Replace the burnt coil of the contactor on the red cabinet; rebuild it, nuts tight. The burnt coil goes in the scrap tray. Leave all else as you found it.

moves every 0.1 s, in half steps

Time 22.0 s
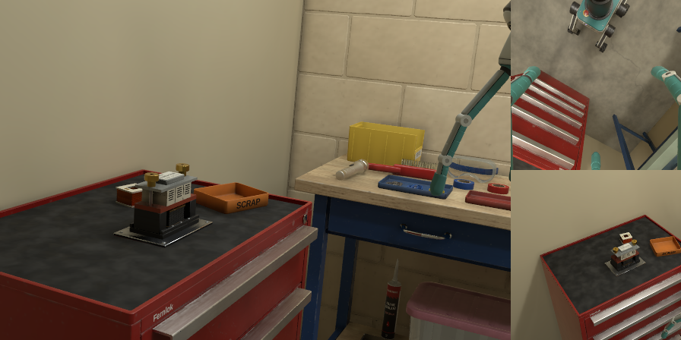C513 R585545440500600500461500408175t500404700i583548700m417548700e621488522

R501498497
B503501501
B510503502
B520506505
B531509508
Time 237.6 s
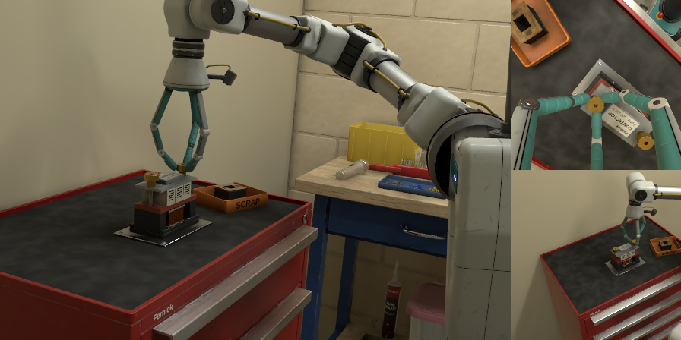C513 R473570550500600500472500404020t500484699i515507699m487509699e556512586

R501498496502644500500t500509497i486495495m512490495e505482495
R501496498500646500500t500510497i485494495m514489495
R501496498500646502500i486495495
R501496498500648500500t500510497e509482496
R501498498500648500500i486495495m513489494
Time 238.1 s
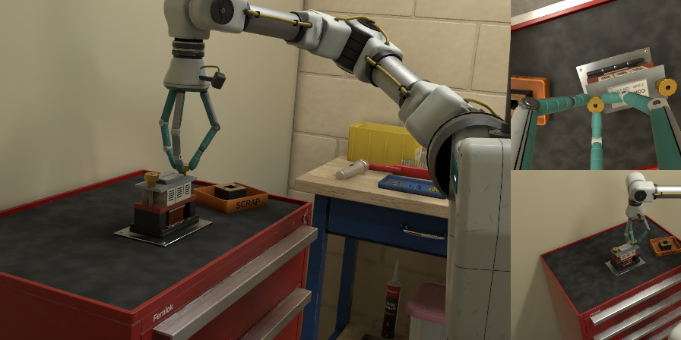C513 R473570550500600500403500476018t500484699i514507698m487509699e557508585

R503498497500648500500
R503498497500646500500e507480494
R503496497500646500500i485496495
R503496497500642500500t500511497i484496495m514488494
R503498497500636500500t500512496i482494494m517487493e507482494
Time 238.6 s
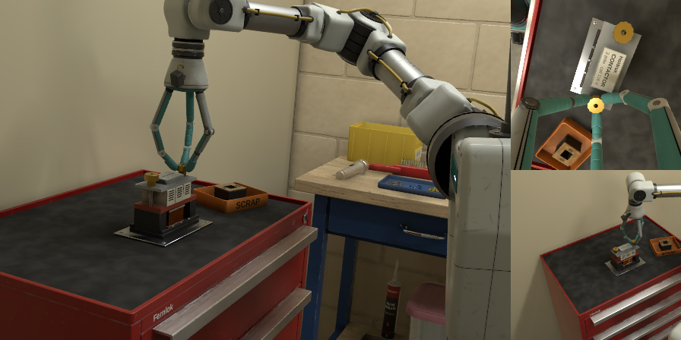C513 R473570550500600500425500566018t500485698i514507698m487509699e558504583

R503498497500622500500t500514495i479493492m519485491
R503498497500608500500t500514495i478492492m520484491
R503496497500592500500e505486495
R503496497500578500500i477493491
R503496497500552500500
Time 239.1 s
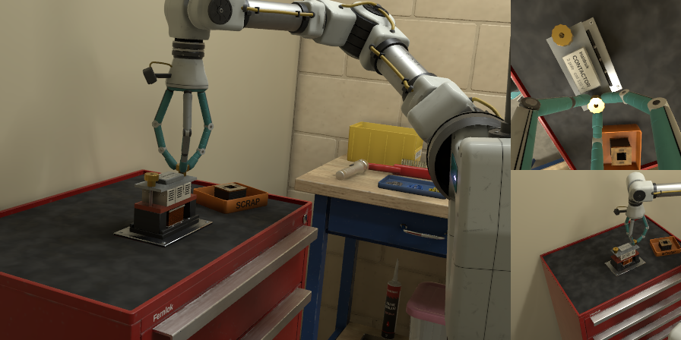C513 R473570550500600499486501599018t500485698i514507698m488510699e559501582

R503496497500530500500i476494491m518483490
hold
hold
Ri476496492m518482491
hold
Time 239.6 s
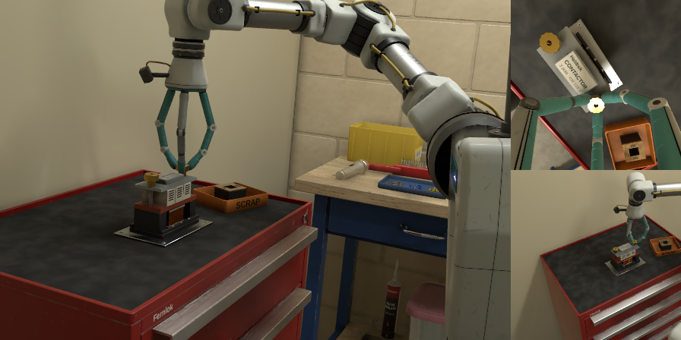C513 R473570550500600499500501600018t500485698i514507698m488510698e560500582

Rt500511496i483496494m513487494
Rt500504499i494498498m505495498
Rt500499500i504496500m499501500
Ri504497500m498501500
Rt500499500i504497500m498501500
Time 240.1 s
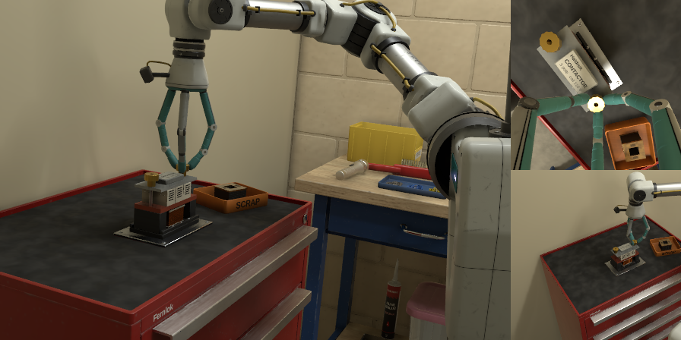C513 R473570550500600499499501600021t500483699i514511699m488511699e560500582

Rt500498500i503499500m497501500
Rt500495500i504501500m495502500
R501498498t500494500i504503500m494501500
Rm495500501
Rt500498501i502502501
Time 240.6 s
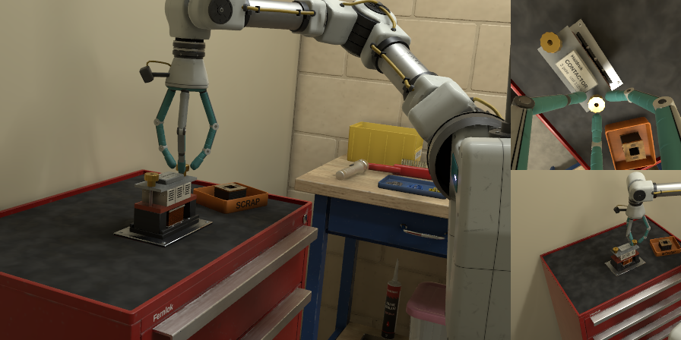C513 R473570550500600499499501600032t500478699i520511699m481513699e560500582

Rt500499501
Rm499500500
R501496498
R501486498
R501476498502496500500
R501466496502478500500
R501462494500452500500e497496497
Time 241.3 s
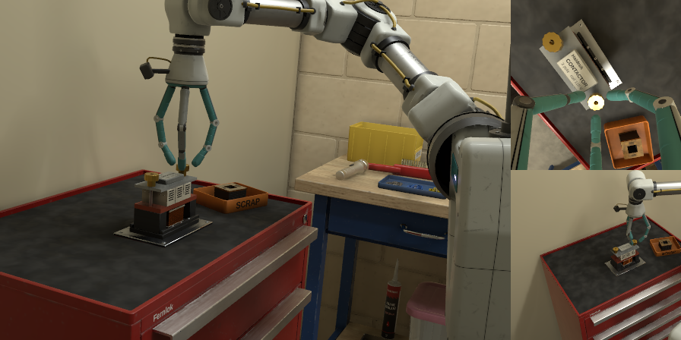C513 R473568550500600500497500600036t500476700i522512700m479512699e559499581

R500464490500418500500e496502499
R497466488500388500500e490508500
R495468481500368500500e484512500
R492470477500358500500e479514499
R491472473500354500500e476512495
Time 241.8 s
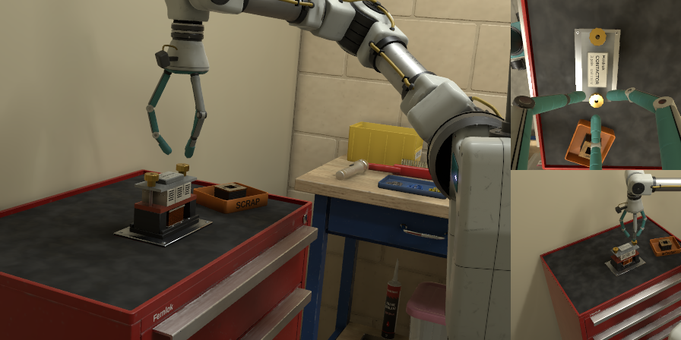C513 R472562548500600500434500575036t500476700i522512700m479512699e557500581

R489476472500352500500e474516496
R489478470500352500500e474516496
R489482470500352500500e472516494
R488484468500352500500e472518494
R488486468500352500500e472518494
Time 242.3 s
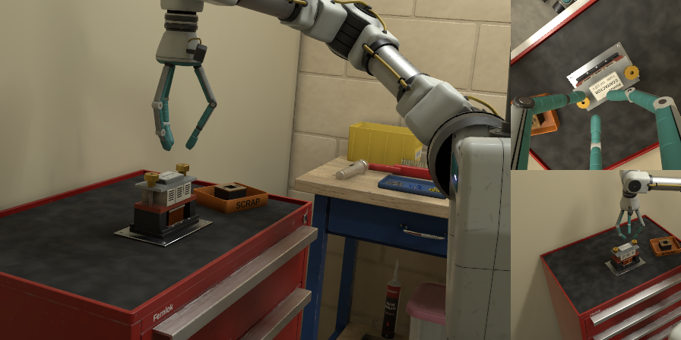C513 R470558543500600500401500487036t500476700i522512700m479512699e552502579

R488488466500352500500e472520494
R488490466500352500500e469520493
R488492466500352500500e471520493
R486494466500352500500e469524493
R486498466500352500500e469524493
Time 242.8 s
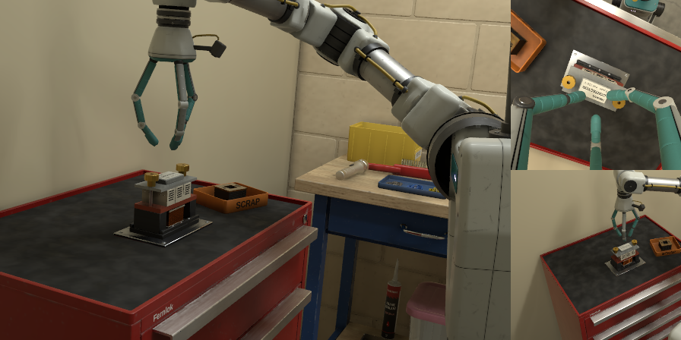C513 R467557537500600500455500411036t500476700i522512700m479512699e546505577

R487500464500352500500e471522493
R488504466500352500500e474524494
R488506466500352502500e476526495
R488510468500352500500e472532494
R489514470500352500500e474532496
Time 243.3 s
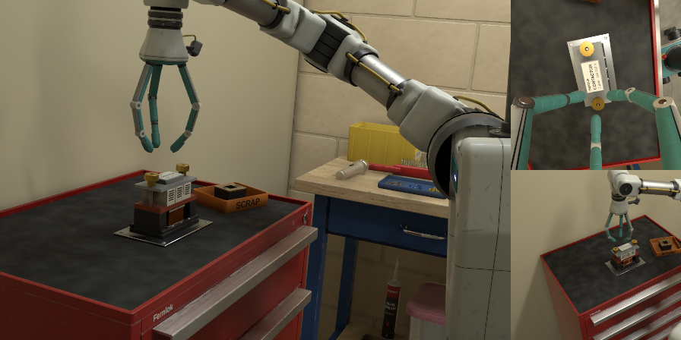C513 R464558531500600500549500413036t500476700i522512700m479512699e540509576

R491518473500352500500e477532497
R492522475500352500500e485520497
R495526481500352500500e489514498
R496530484500354500500e492518502
R497532488500368500500e495522505
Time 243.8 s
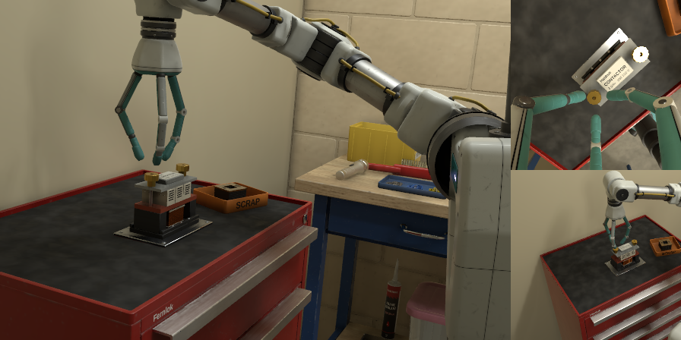C513 R462563527500600500600500492036t500476700i522512700m479512699e537513575

R500534492500390500500
R501534496500426500500
R501534498
R501524498
hold
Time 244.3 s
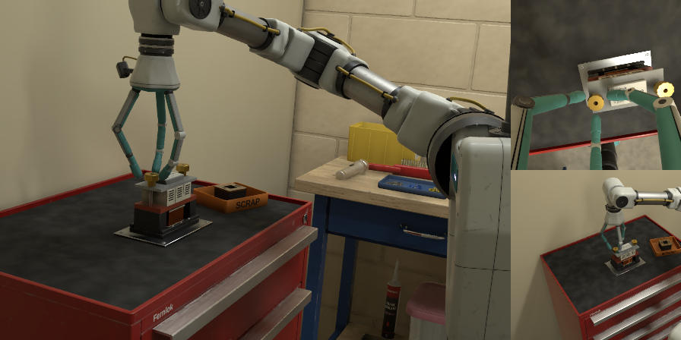C513 R462569527500600500591500541036t500476700i522512700m479512699e536517576

hold
hold
hold
R501500498t500505500i495497500m504498500
hold
Rt500505500i495497500m504498500
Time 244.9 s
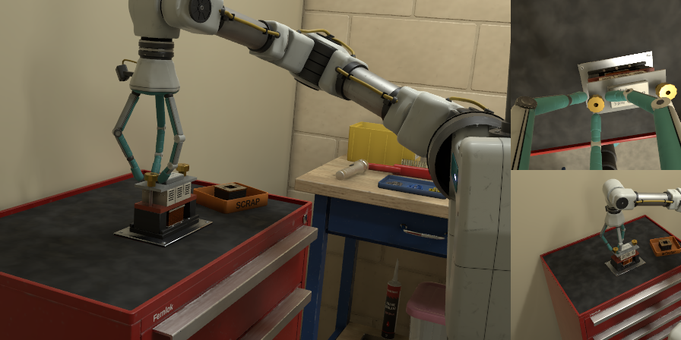C513 R462570526500600500591500542029t500480700i518510700m482511699e536518576

Rt500505500i495497500m504497500
R503498497500506500500m504497500
R503498497500514500500t500503499i496498499m503498499
R503498497500530500500t500508497i490494496m509495497
R501498498500550502500t500514495i483490493m515491494
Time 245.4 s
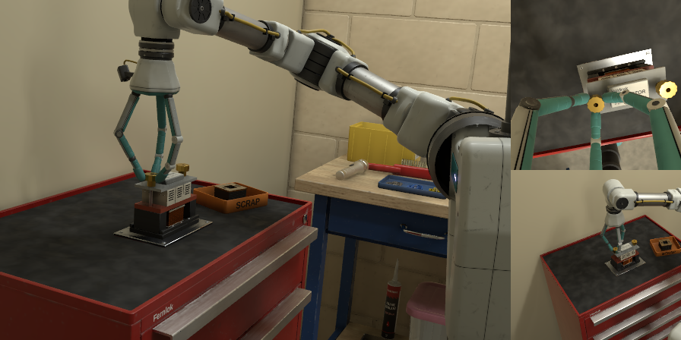C513 R462570526500600500593500536020t500483699i515508700m486508699e536518576

R501498498500586502500t500515494i480490492m517490493e509488502
R501496498500618502500t500515495
R501496498500644500500t500514495
R503496497500656500500e510476498
R503496497500660500500
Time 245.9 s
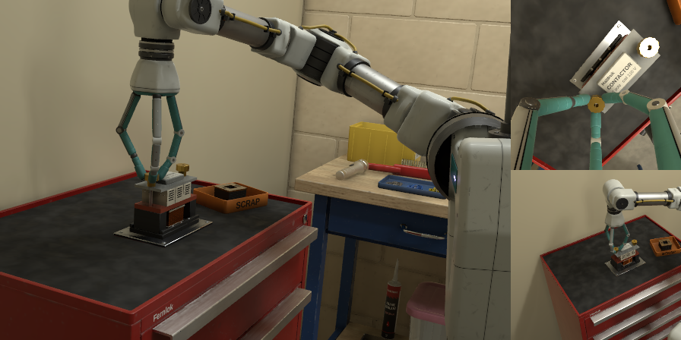C513 R462571526500600500593500464018t500485699i514508699m487508699e537515576

R503496497500662500500
R503496497500662500500e507478496
R503496497500662500500
R503496497500662500500e511468493
R503496495500662500500
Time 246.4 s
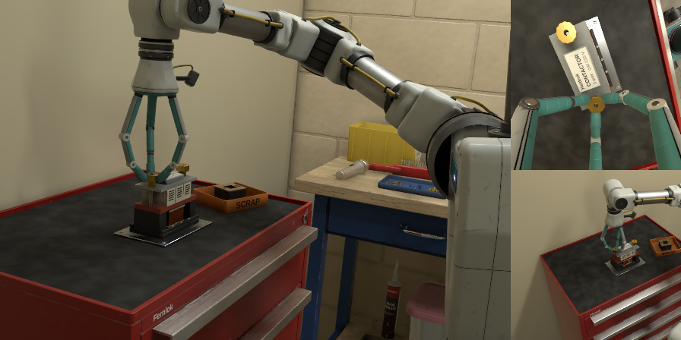C513 R462571527500600500524500403018t500485699i514508699m486507699e539510575

R503496495500662500500
R503496495500662500500e508472492
R503496495500662500500
R503496495500654500500
R503496495500616500500e506478492
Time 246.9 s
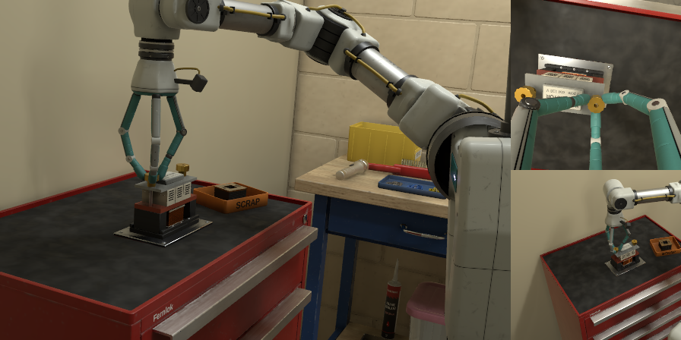C513 R462571527500600500427500432018t500485698i514508699m486508699e541504573

Rt500513496i481489492
R501496496500530500500
hold
hold
hold
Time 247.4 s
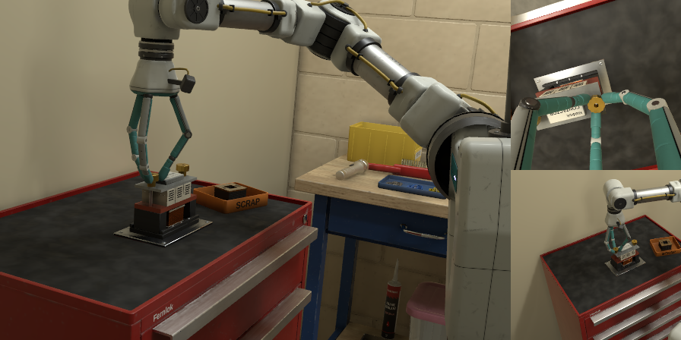C513 R462571527500600500406500466018t500485699i514507699m487508699e541502572

R503496495500528500500t500516494i477488490m519489492
R503496495500556500500t500518493i475486488m522487490
R503496495500582500500t500519493i474486488
R501496496502592500500e506482492
R501496496502594500500
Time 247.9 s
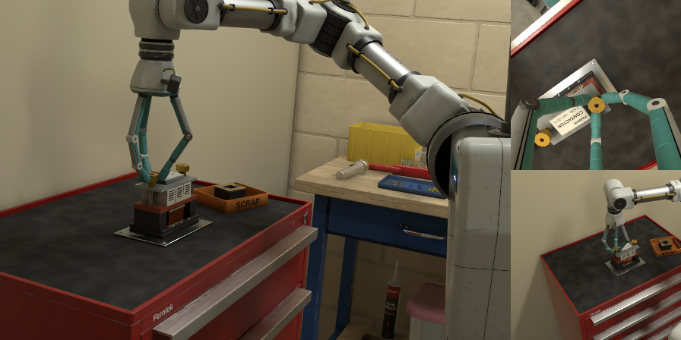C513 R462571527500600500400500500018t500485698i514507699m487508698e542500572

R501496496500592500500
R501494496500586500500
R501496496500574502500e507484494
R501496496500552502500
hold
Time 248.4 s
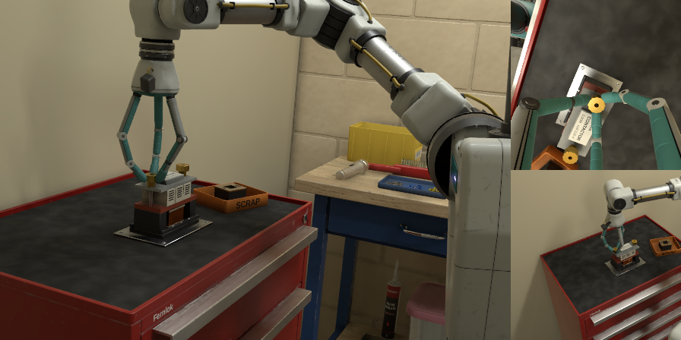C513 R462571527500600500415500553018t500485698i515507699m488509698e543497570

R501496496500512500500i473487488m521485490
hold
hold
hold
R501494496500528500500
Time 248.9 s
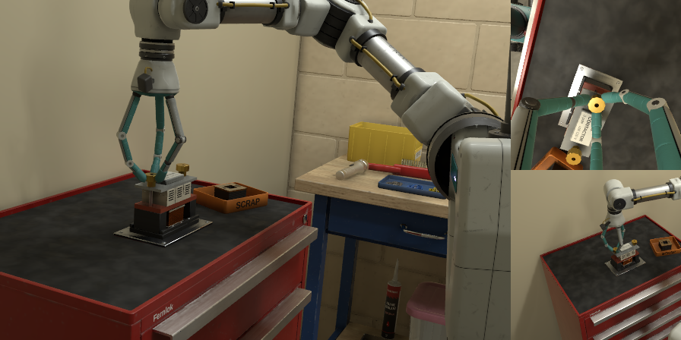C513 R462571527500600500417500556018t500485698i515507699m488508698e543496570

R501496496500552500500
R501494496500570500500t501518494i472488488m520484490
R501496496500568500500e504484493
R501494496500550500500
hold
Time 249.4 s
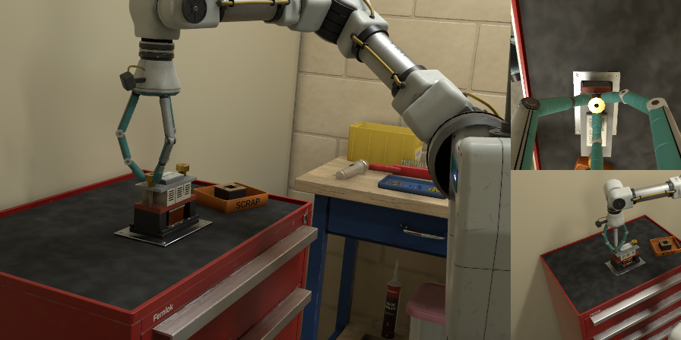C513 R462571526500600499443501582018t500485698i514506699m488509698e543494568

hold
R501496498t501518494i472490488m520481490
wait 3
Rt501517494i472492488m520480489
R504494499
hold
hold
R504494499500528500500t501518494i471493488m520479489
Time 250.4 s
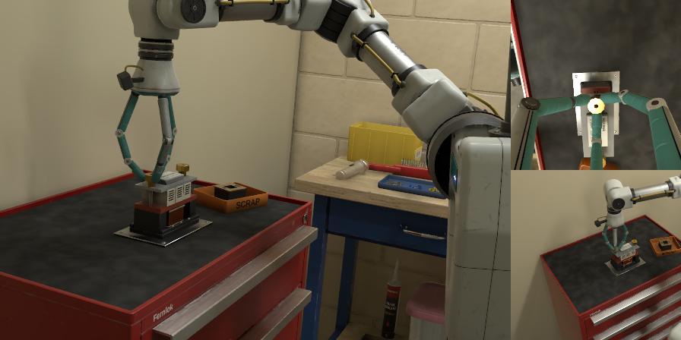C513 R462571526500600499446501584017t500485698i513506699m487509699e544493568

R504494499502554500500
R504494499502572500500
R504494499502570500500
R504494499500552502500t501517494i470495488m519477489
hold
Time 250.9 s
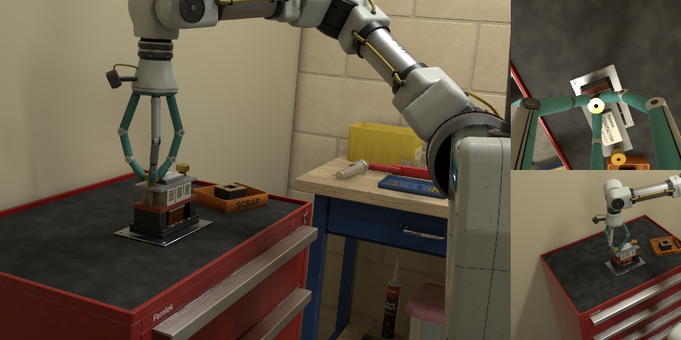C513 R462571526501600500476500597017t500486698i514504699m487510699e544491567

Rt501517494i469497488
R506494499500506500500
Rt501517494i469498488m518476489
hold
R504494499500506500500e501496496
